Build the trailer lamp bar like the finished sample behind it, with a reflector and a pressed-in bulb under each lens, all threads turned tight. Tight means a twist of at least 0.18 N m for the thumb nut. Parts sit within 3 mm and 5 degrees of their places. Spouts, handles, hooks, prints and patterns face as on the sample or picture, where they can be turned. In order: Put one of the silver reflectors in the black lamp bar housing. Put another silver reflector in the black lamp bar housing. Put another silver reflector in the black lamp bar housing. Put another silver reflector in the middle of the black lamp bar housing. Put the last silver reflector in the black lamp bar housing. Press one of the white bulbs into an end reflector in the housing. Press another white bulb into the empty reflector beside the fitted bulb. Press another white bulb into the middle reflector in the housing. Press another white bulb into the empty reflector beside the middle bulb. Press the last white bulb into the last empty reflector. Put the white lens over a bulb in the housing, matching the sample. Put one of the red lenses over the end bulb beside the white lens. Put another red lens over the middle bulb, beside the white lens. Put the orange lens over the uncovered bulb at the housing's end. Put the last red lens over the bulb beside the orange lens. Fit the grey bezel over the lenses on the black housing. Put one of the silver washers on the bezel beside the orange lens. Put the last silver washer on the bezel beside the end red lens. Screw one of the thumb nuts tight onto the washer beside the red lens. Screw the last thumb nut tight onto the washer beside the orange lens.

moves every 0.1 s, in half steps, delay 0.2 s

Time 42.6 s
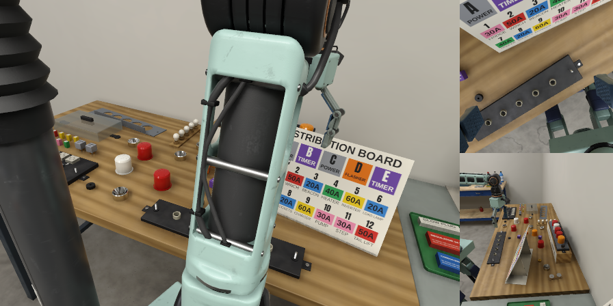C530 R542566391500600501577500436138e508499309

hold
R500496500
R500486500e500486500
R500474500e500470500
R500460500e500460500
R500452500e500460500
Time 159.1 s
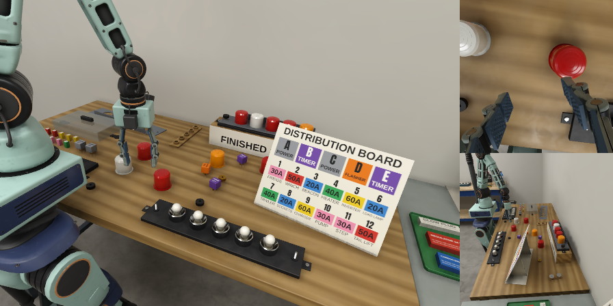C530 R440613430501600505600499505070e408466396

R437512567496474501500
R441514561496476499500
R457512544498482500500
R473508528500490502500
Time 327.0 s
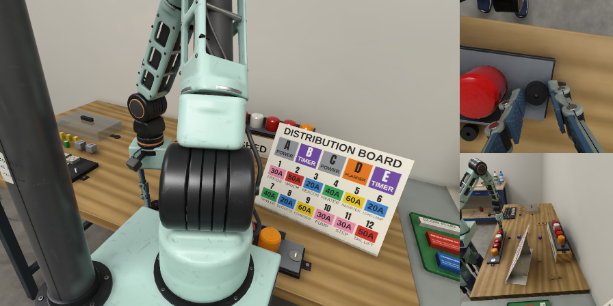C530 R457628401500600500400500497033e493483375

R498502500500434500500
R500500500500478500487
R500500500500496500500
R500500500500498500500
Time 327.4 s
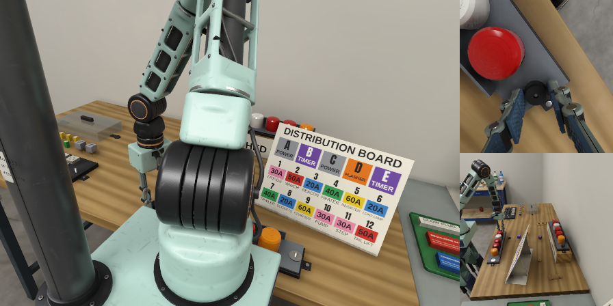C530 R457629401500600500432500427033e500485378

hold
hold
R500500500500500500492
hold
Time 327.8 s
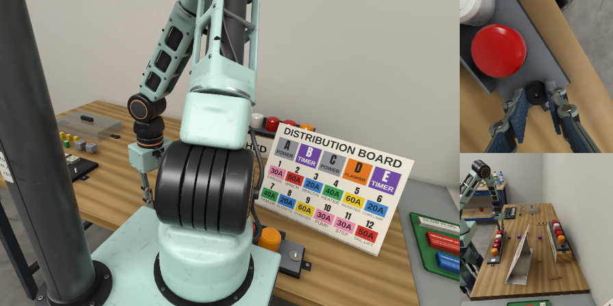C530 R457629401500600500436500423025e500485378

hold
R500500500500550500504
R500500498500598500500
R500500498500614500500
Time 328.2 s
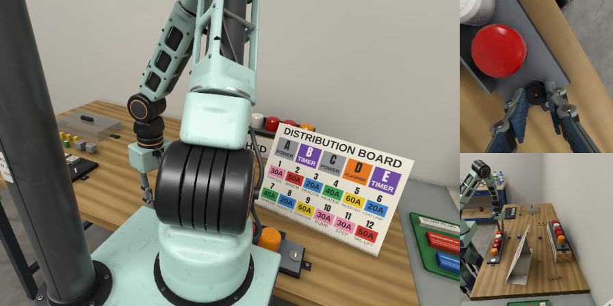C530 R457629401500600500436500423025e500485378

R500500498500614498500
R500500498500614498500
R500500498500614498500
R500500498500612498500
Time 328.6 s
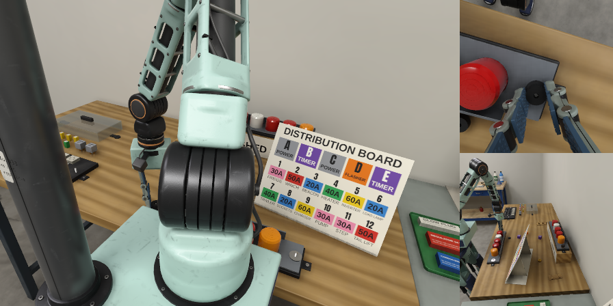C530 R457629401500600500400500493025e493483375

R498500498500614498500
R498500498500614498500e455494479
R498500498498616498500
R498500498498612498500
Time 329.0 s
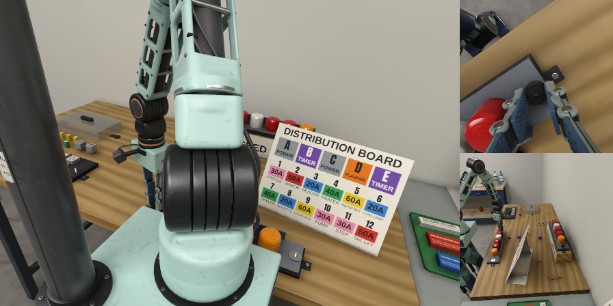C530 R457629401499600500430499572025e486481371

R498500498500612498500
R498500498500612498500
R498500498500614498500
R498500498500616500500
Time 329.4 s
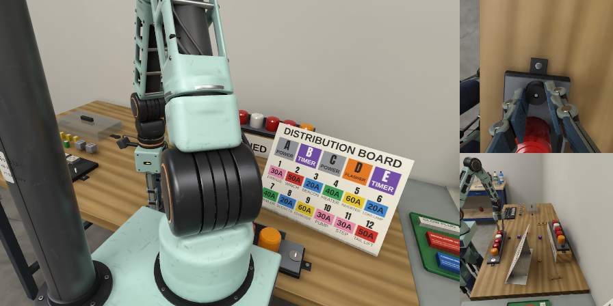C530 R457629401500600500510500599025e477480367

R498500500500610500500
R498500500500584500500
R498500500500554498500
R498500500500540498500
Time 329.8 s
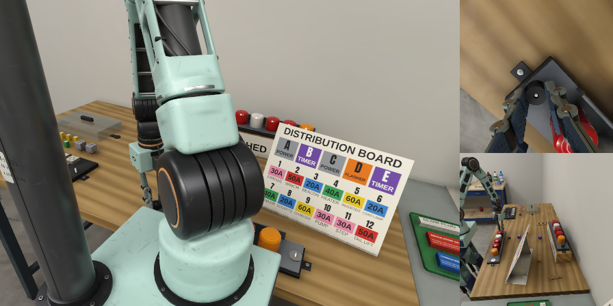C530 R457629401500600500576500565025e471480364

R500500500500536500500
R500500500500536500500
R500500500500542500500
R500500500500570500500e472504485
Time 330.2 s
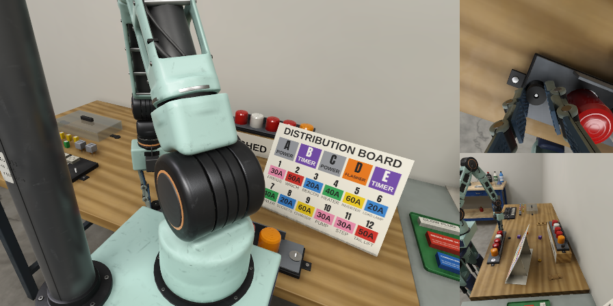C530 R457629401500600500597500524025e468480363

R500500500500598498500
R500500500500610498500
R500500500500612498500
R500500500500616498500
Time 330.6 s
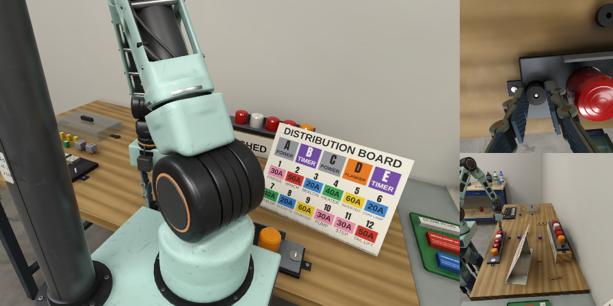C530 R457629401500600500596500471025e462481360

R500500498500612498500
R500500498500612498500
R500500498498612498500
R500500498498616498500
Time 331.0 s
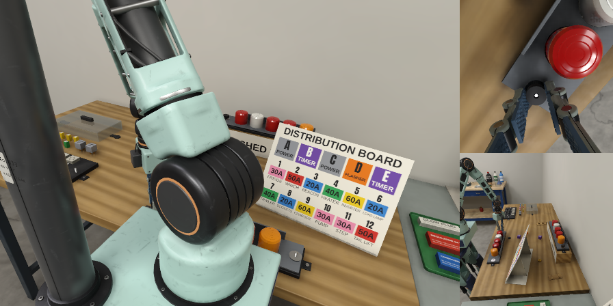C530 R457629401499600500539501408025e455483356

R500500498498614498500
R500500498500614498500e453524476
R500500498500606498500
R500500498500564498500
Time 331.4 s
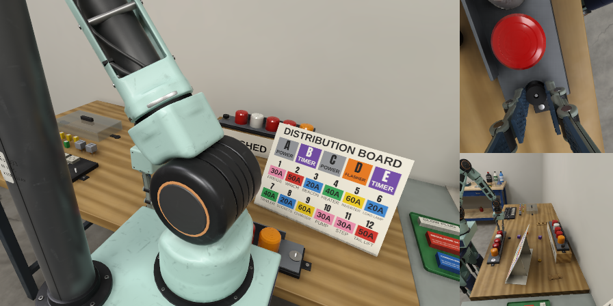C530 R457629401500600500455500411025e447486352

R500500498500524500500
hold
hold
R500500498498524500490
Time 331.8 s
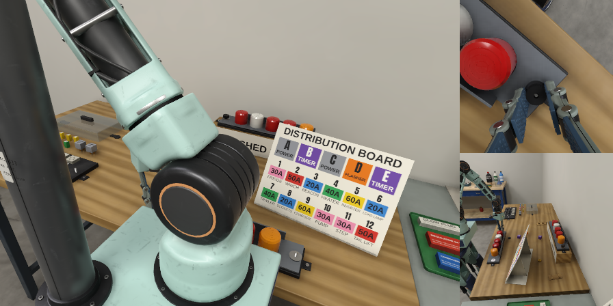C530 R457629401500600500417500444025e441489349

R500500498498546498500
R500500498500548498500
R500500498500538500500
R500500498500522500500
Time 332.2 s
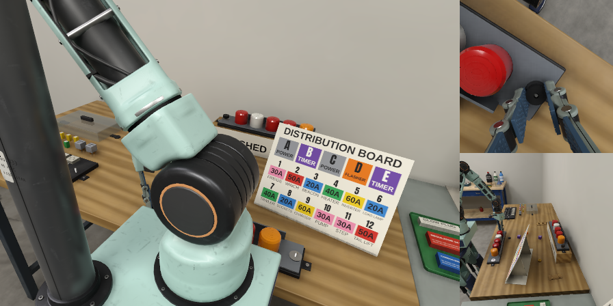C530 R457629401500600500408500460025e439491348

hold
hold
R500500498500510500500e491508494
R500500498500520500500e487510492
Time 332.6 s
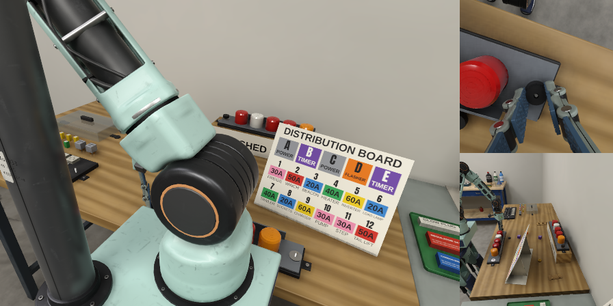C530 R457629401500600500403500477025e438491347

R500500498500520500500
R500500498498516500500
R500500498498510500500
hold
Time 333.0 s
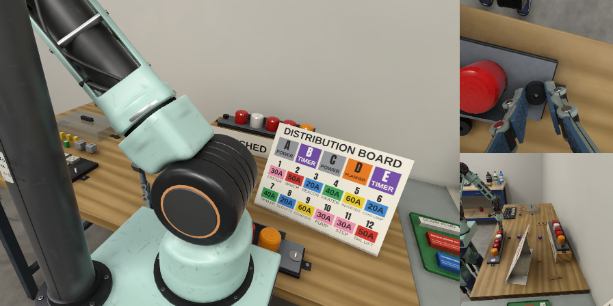C530 R457629401500600500401500487025e436493346

hold
R500500498500502500510
R500500498500502500509
hold
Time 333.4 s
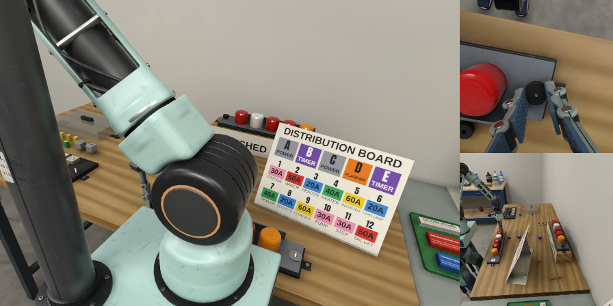C530 R457629401500600500400500491025e436493346

hold
R500500502
hold
hold
R500484500
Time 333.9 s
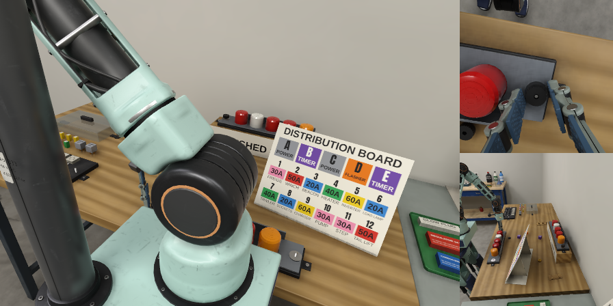C530 R457629401500600500400500492034e436493346

R502468500500494500500
R510454502500476500500
R517450507500456500500
R523460508500442500500
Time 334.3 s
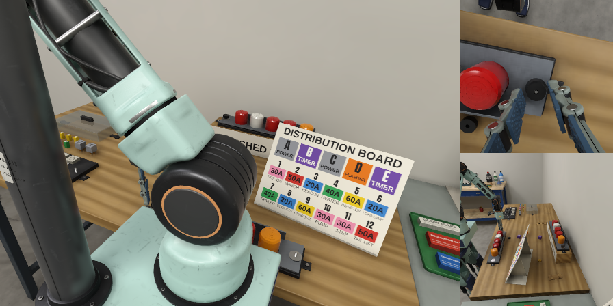C530 R458624401500600500401500488034e437491344

R525472510500434500506
R527482510500434500500
R527488510500434500500
R527492508500432500500
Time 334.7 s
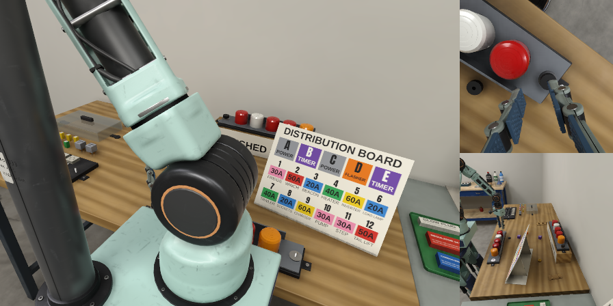C530 R463616403500600500416500446036e446483343

R525494510500432500500
R525496510500432500500
R527498510500432500500
R527498510500434500500
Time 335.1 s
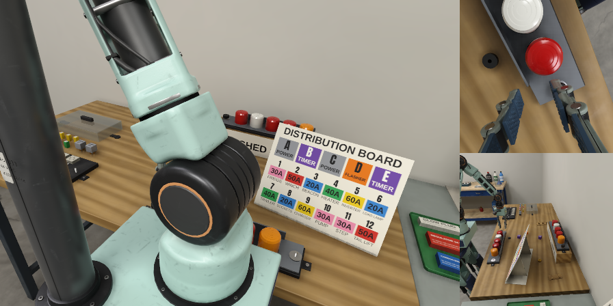C530 R469614405500600500454500411040e455479347

R525498510500434500500e526494516
R525500508500432500500e526496514
R525500508500432500500e530494515
R527500510500434500500e530494517
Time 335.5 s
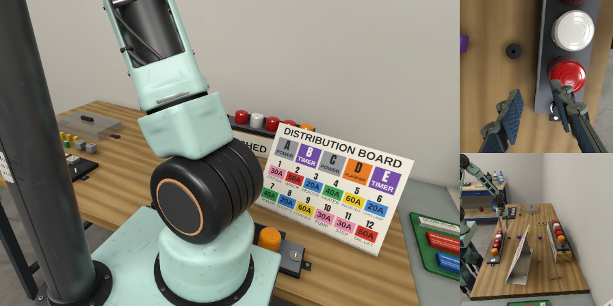C530 R474614407500600500503500400040e462477351

R527500510500434500500e530496517
R525502510500434502500e530498515
R525504510500434502500e530498517
R525510510500432500500
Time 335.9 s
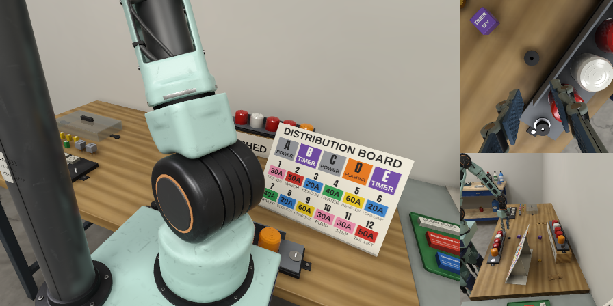C530 R480614409500600500553500415040e468475355

R525520508500434500500
R525542508500438500500
R521556507500450500500
R512554504500468500500
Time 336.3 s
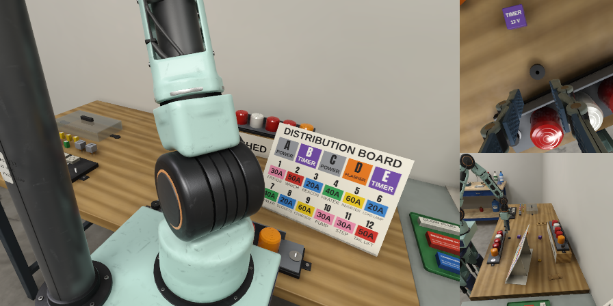C530 R486618411500600500587500451040e475476360

R504540503500486500500
R500520500
R500504500
R500500498
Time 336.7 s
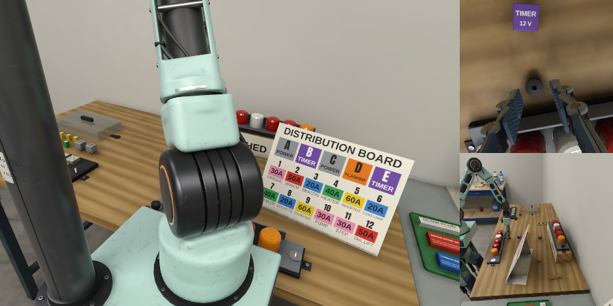C530 R488628412500600499596499470040e478482370

hold
R500502500
R498510502
R497520504
R499524504
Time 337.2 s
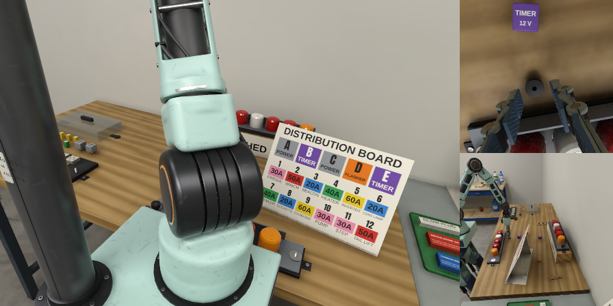C530 R488629412500600500595500470040e478482370

R500522502
R500514498
hold
hold
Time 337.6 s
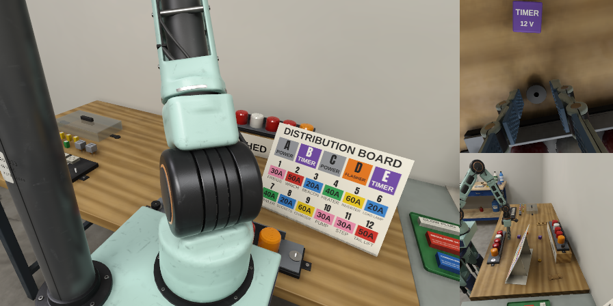C530 R488633413500600499595500470040e478485374

R500498500502500500481
hold
hold
hold
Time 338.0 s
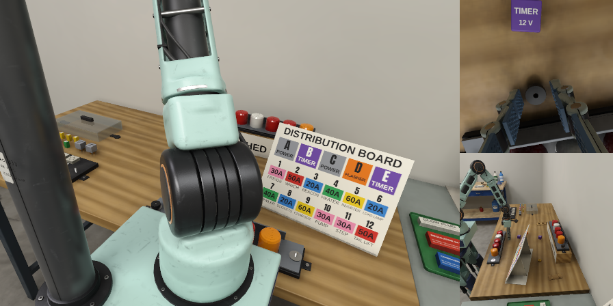C530 R488634413500600500595500470040e478485374

hold
hold
R500500500500500500495
hold
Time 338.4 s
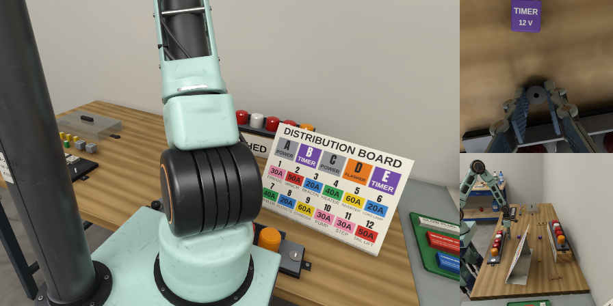C530 R488634412500600500595500470025e478485374

hold
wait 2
R500486500
R500466500
R505440497500498500500
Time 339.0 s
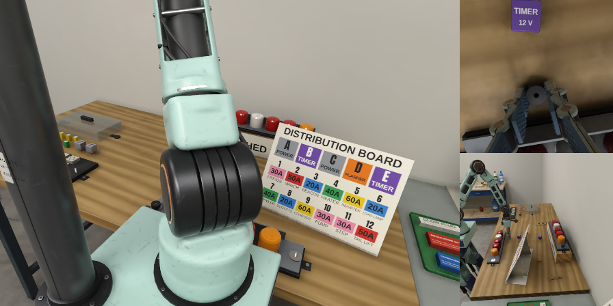C530 R488633412500600500595500470024e478485374

R511422492498494500500
R523428483498486500500
R537444472498478500500
R555472458500470500500
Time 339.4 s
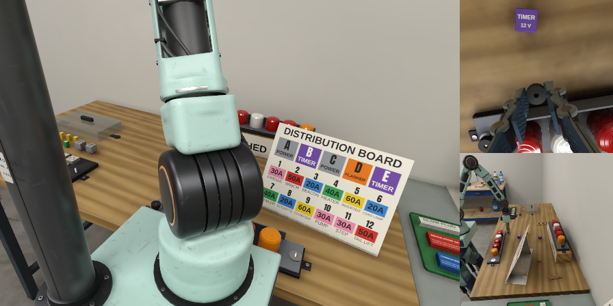C530 R490619411500600501596500473024e479478364

R569490446500462500500
R579500440498456500500
R585500437498452500500
R587500435500450500500
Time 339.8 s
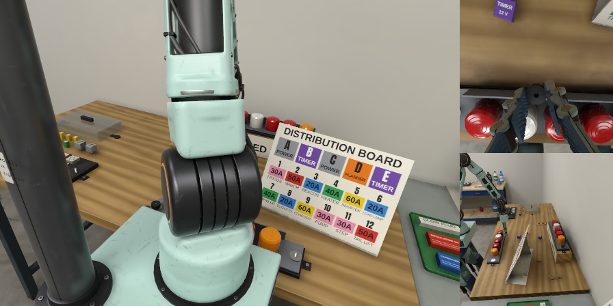C530 R503614401500600501600500498024e488471355

R588500433500450500500
R588502433500450500500
R585502435498450498500
R585500435498450498500
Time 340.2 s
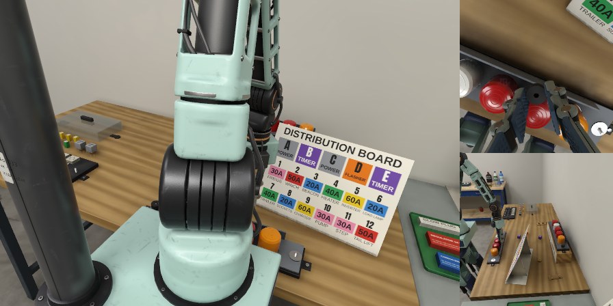C530 R522614387499600501594501535024e500468348

R583500438498452498500
R575502447500458500500e528502492
R562506457500466500500e524504500
R539522472498478498500e530510517
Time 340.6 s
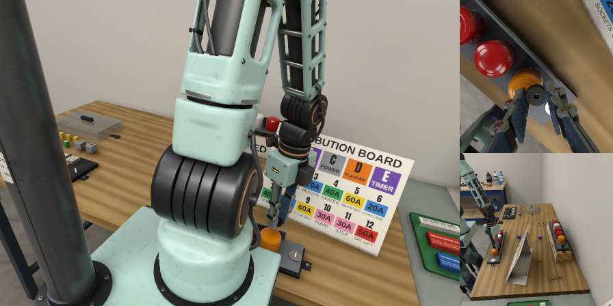C530 R541614372499600500575500566024e509467343

R520540487498490498500
R507544497
R502534500500498498500
R500518498
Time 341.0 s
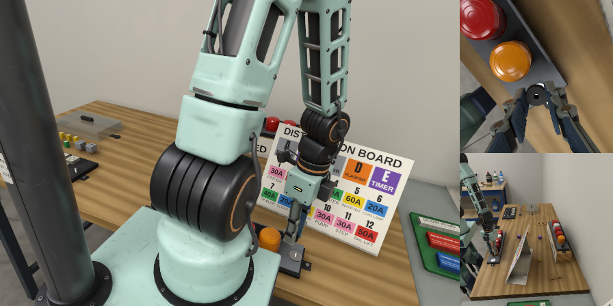C530 R548620367499600500565501576024e516469346

hold
R500500500
hold
hold
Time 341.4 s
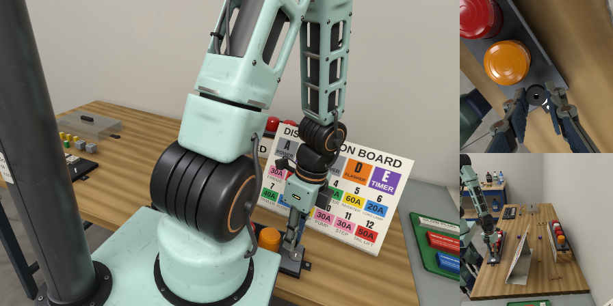C530 R549623367500600500564500577024e520472350

R507502493
R514504488
R514508486
R512512490
R507514495
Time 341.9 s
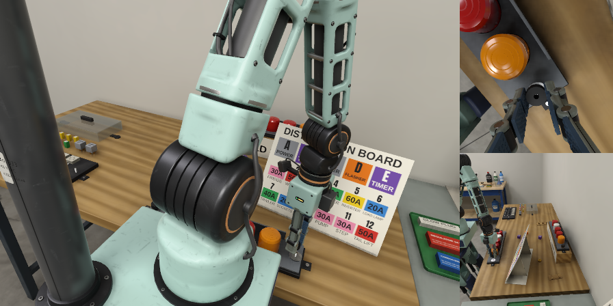C530 R551624365500600500564500577024e522472349

R502514498
R500512500
R498510500
R500506500
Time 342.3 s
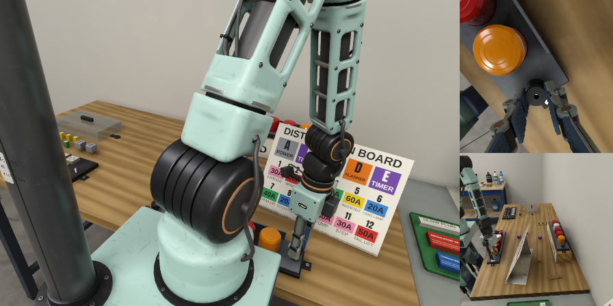C530 R552627364500600500564500577024e525474351

hold
hold
R500500500500550500504
R500500502500600500500
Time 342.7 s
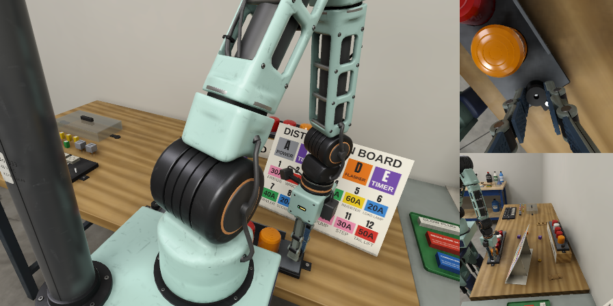C530 R552628364500600500564500577024e527474351

R500500502500614500500
R500500502500614500500e477506531
R500500502498616500500
R500502502498616500500
